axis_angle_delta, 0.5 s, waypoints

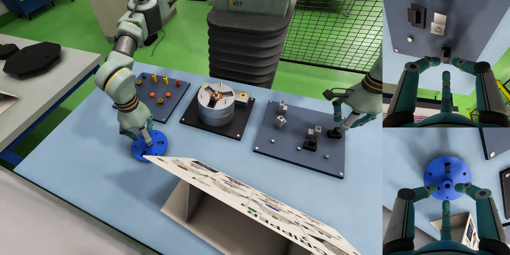R 678 -175 62, 0 0 -100, -49 87 0, 39, tips 0 -28 147, 24 14 147, -24 14 147. L 424 395 67, 0 0 -100, -72 -70 0, 27, tips 0 21 146, 19 -11 147, -19 -11 146. Base. Camera 937 171 590, -52 -32 -79, -41 91 -10

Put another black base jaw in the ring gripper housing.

right position: 0.0 0.0 0.0; gripper: 4.0; thumb: 0.0 0.0 0.0; index: 0.0 0.0 0.0; middle: 0.0 0.0 0.0
left position: 0.0 0.0 -2.5; rotation: -0.16 0.03 -0.99 0.3; gripper: 2.7; thumb: 0.0 0.0 0.0; index: -0.1 0.0 0.0; middle: 0.0 0.0 0.0
